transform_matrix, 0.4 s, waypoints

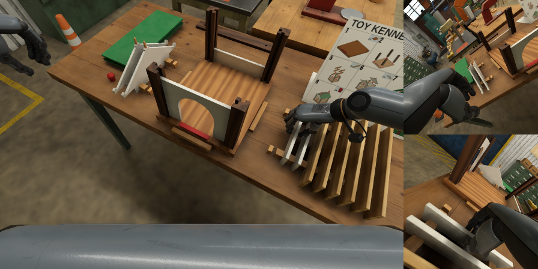R 452 -317 53, -1 0 -100, 50 87 0, 19, tips 17 29 124, 25 64 125, 6 64 125, -14 65 121. L 477 382 310, 0 0 -100, -91 42 0, 22, tips 17 -27 124, 25 -66 125, 6 -66 124, -14 -66 121. Base. Head 0 60. Camera 117 0 614, 50 0 -87, 0 -100 0
right matrix: -0.867 0.497 -0.009 0.452 0.497 0.867 0.001 -0.317 0.009 -0.004 -1.000 0.053; gripper: 0.019; thumb: 0.017 0.029 0.124; index: 0.025 0.064 0.125; middle: 0.006 0.064 0.125; ring: -0.014 0.065 0.121
left matrix: -0.418 -0.908 0.001 0.477 -0.908 0.418 0.002 0.382 -0.002 -0.001 -1.000 0.310; gripper: 0.022; thumb: 0.017 -0.027 0.124; index: 0.025 -0.066 0.125; middle: 0.006 -0.066 0.124; ring: -0.014 -0.066 0.121
base: 0.000 0.000 0.000
head: 0.001 1.049

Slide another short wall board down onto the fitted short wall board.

right matrix: -0.867 0.498 -0.008 0.452 0.498 0.867 0.000 -0.317 0.007 -0.004 -1.000 0.053; gripper: 0.007; thumb: 0.017 0.034 0.124; index: 0.024 0.058 0.125; middle: 0.006 0.058 0.125; ring: -0.014 0.060 0.121
left index: 0.026 -0.066 0.125; ring: -0.015 -0.066 0.121
